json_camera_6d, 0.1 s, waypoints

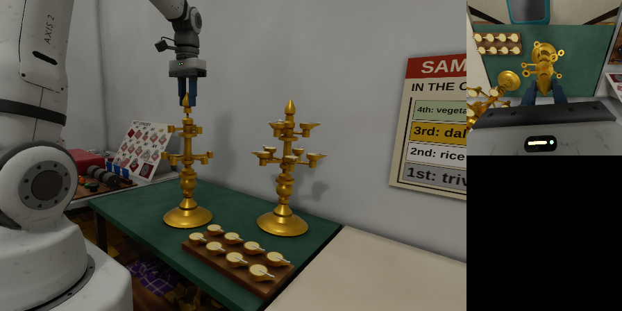R -138 -160 753, -3 98 20, -81 -14 57, 30. Camera 369, 3 -98 -20
{"arm": {"position": [-0.138, -0.160, 0.753], "rotation": [-0.585, 0.147, -0.797, -0.810, -0.140, 0.569], "gripper": 0.030}}

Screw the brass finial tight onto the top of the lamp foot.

{"arm": {"position": [-0.138, -0.153, 0.754], "rotation": [-0.586, 0.147, -0.797, -0.810, -0.140, 0.569], "gripper": 0.018}}
